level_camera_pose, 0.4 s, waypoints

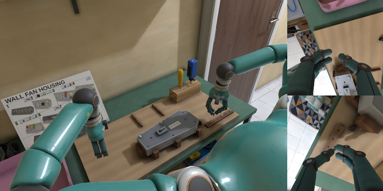R 311 656 699, -3 100 1, -92 -3 39, 2, tips 0 -10 146, 12 9 148, -12 8 146. L -196 561 427, 0 100 0, -25 0 97, 16, tips 0 17 146, 12 -16 147, -12 -15 146. Base. Camera 736, -5 60 80, 100 7 0
R578664425497600501408497539002t500500500i500500500m500500500 L451640357500600500475500597016t500500500i500500500m500500500 B500500500

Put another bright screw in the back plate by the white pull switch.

R556655425497600501408497539000t500502500i500497499 L451640357500600500475500597017m500499500
